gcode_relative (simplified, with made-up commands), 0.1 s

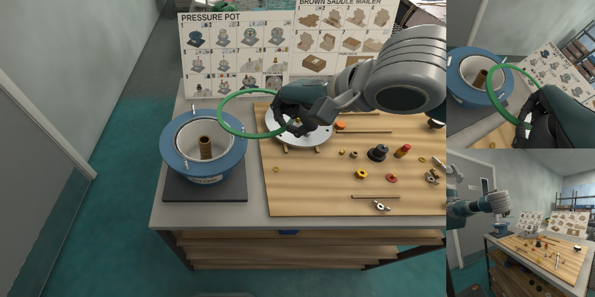R 430 -133 227, 7 4 -100, 84 53 8, 0, tips 16 36 106, 19 54 109, 7 45 63, -10 43 56, -22 42 51. Base. Head 0 52. Camera 128 -5 542, 62 0 -79, 0 -100 0

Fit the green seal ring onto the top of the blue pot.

G91 G1 X0.4 Y22.6 Z6.2 A-0.3 B0.4 C1.1 S0.5
